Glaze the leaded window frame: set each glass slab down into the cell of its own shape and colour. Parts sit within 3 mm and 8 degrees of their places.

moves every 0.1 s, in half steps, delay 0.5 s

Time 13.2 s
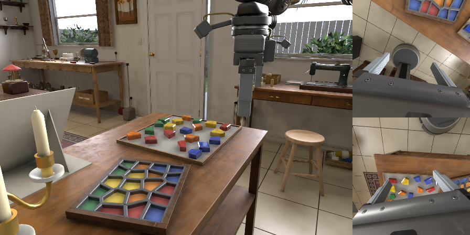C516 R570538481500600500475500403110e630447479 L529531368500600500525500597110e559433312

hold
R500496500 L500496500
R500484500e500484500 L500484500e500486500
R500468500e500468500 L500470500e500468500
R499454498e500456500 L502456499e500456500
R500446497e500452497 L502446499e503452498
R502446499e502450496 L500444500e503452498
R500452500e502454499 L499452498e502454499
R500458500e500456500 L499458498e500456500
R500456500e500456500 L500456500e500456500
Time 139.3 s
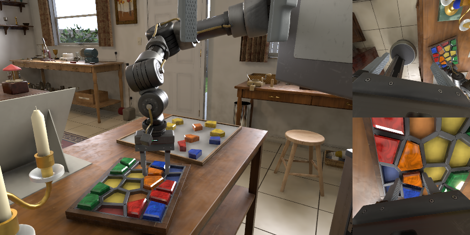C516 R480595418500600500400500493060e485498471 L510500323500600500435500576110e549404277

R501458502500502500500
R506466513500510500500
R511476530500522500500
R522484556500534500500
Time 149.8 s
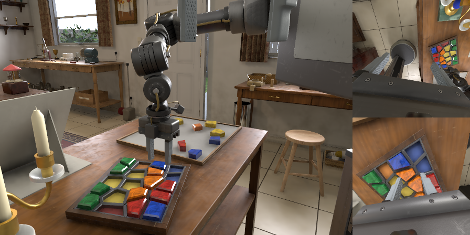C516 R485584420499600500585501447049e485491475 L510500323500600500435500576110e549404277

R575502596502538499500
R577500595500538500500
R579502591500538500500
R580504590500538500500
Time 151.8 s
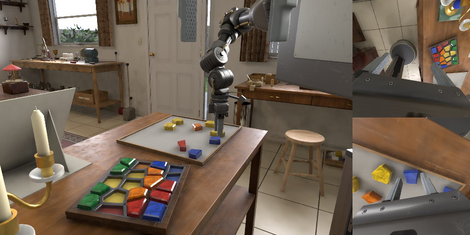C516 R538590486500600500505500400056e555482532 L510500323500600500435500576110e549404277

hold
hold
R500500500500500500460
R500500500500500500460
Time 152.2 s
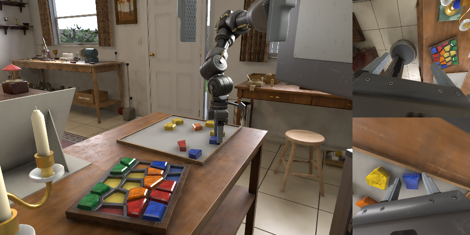C516 R538595486501600500505500400056e552484532 L510500323500600500435500576110e549404277

R500500500502500499460
R500500500500500500460
R499500498500500500490
R502500499500500500490
R502494499500500500490
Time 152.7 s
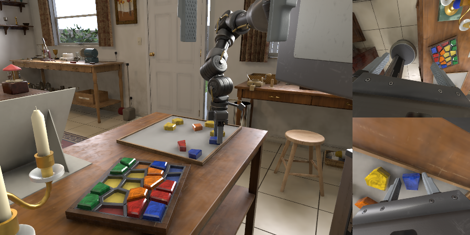C516 R537596486500600500505500400056e552484532 L510500323500600500435500576110e549404277

R501482502501500502500
R500468500
R500456500
R495456497500492500500
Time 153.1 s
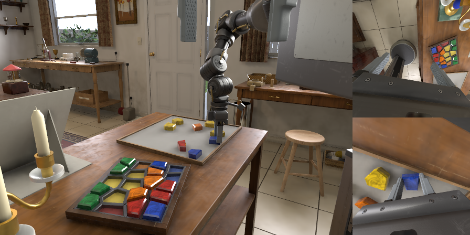C516 R537596487501600500505500400042e552484532 L510500323500600500435500576110e549404277

R488468492500474500500
R476478483500452500500
R466480474500434500500
R457480466502424499500
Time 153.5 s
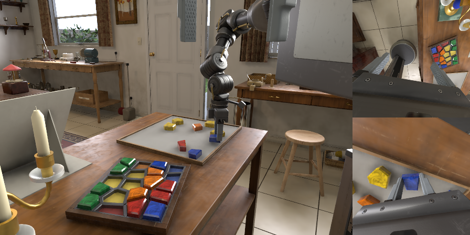C516 R538593487500600500505500400042e554483532 L510500323500600500435500576110e549404277

R449484459502420499500
R445490454500420500500
R445494452500420500500e416518470
R448496449500420500500e414512467
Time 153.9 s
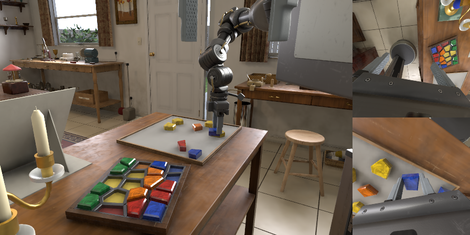C516 R535586485500600500521500402042e555481533 L510500323500600500435500576110e549404277

R448498449500420500500e415510458
R452500447500420500500
R453500445500420500500
R455502444500422500500
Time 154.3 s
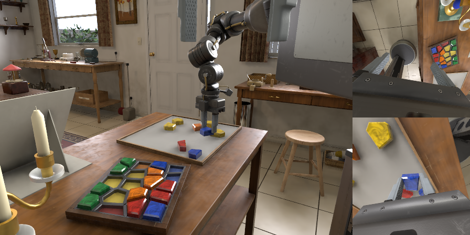C516 R524582476500600500574500433042e538487527 L510500323500600500435500576110e549404277

R456502443498422501500
R459502440498420501500
R461502439498418501500e438506442
R462504438501420502500e435504439
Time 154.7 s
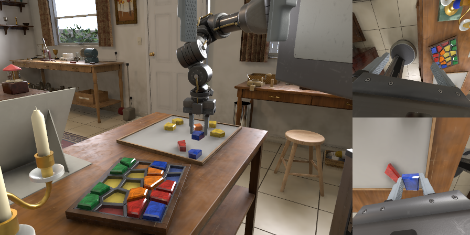C516 R515582467500600500597500477042e525488521 L510500323500600500435500576110e549404277

R464504436500420500500e437496435
R467506437500420500500e440490433
R468508436500418500500e446494436
R471508436498420501500e456504436
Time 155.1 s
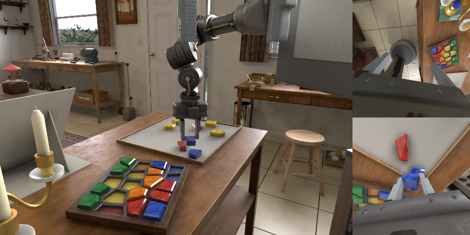C516 R506583455500600500595500532042e511491511 L510500323500600500435500576110e549404277

R474510436498420501500e461510436
R479510445500426500500e468508444
R483510457500438500500e476508455
R489506470500458500500e485504471
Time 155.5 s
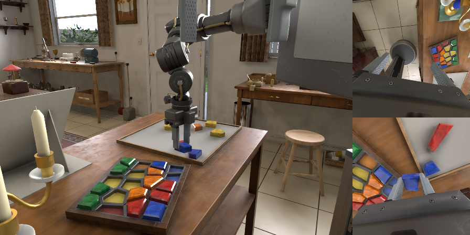C516 R499584443500600500563500578042e498491498 L510500323500600500435500576110e549404277

R497504487498480501500e494502487
hold
hold
hold
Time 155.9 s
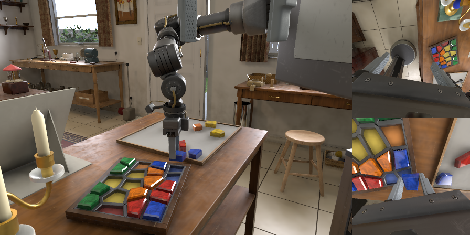C516 R493586429500600500507500600042e489492483 L510500323500600500435500576110e549404277

hold
hold
R498514501502504499500
R498528501502506499500
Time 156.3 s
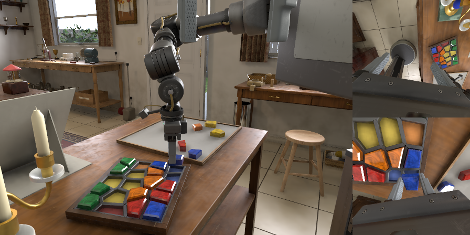C516 R492587426500600499493501600042e488492481 L510500323500600500435500576110e549404277

R500530500
R500522500500502500500
R502518499
R502516499
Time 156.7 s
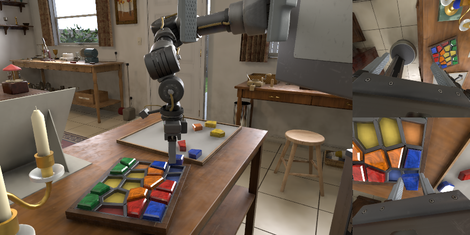C516 R492587426500600499493501600042e488493481 L510500323500600500435500576110e549404277

R500514500
R500508500
hold
hold
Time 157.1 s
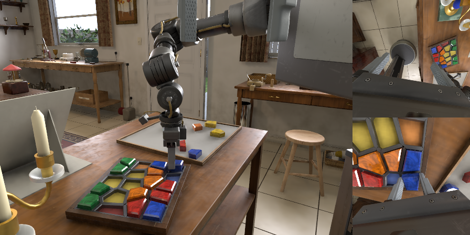C516 R492592427500600500496500600042e488496481 L510500323500600500435500576110e549404277

R500504500500500500528
hold
hold
hold
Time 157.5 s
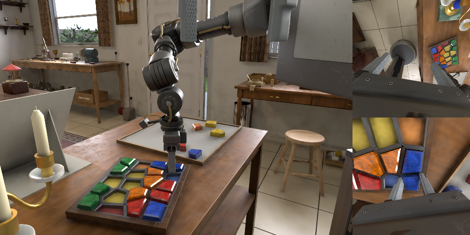C516 R492595426500600500496500600042e489498480 L510500323500600500435500576110e549404277

hold
hold
R501496502
R501486502
R500472500
